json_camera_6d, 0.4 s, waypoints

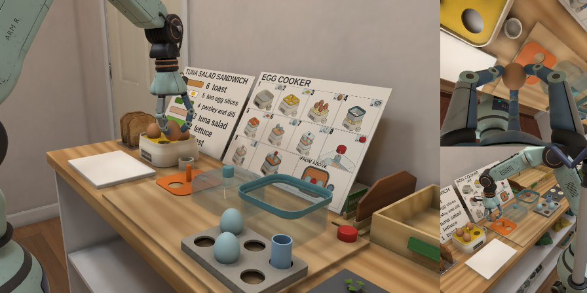R -129 -50 1033, 4 97 25, 62 17 -77, 39, tips 0 -27 147, 25 14 147, -22 14 146. Base. Camera 395, 0 -96 -30
{"arm": {"position": [-0.129, -0.050, 1.033], "rotation": [0.783, -0.191, 0.592, 0.621, 0.171, -0.765], "gripper": 0.039, "thumb": [0.000, -0.027, 0.147], "index": [0.025, 0.014, 0.147], "middle": [-0.022, 0.014, 0.146]}, "base": [0.000, 0.000, 0.000]}

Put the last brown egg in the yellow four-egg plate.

{"arm": {"position": [-0.160, -0.072, 1.117], "rotation": [0.901, -0.137, 0.411, 0.433, 0.253, -0.865], "gripper": 0.025, "thumb": [0.000, -0.017, 0.143], "index": [0.013, 0.006, 0.143], "middle": [-0.013, 0.008, 0.142]}, "base": [-0.001, 0.000, 0.000]}
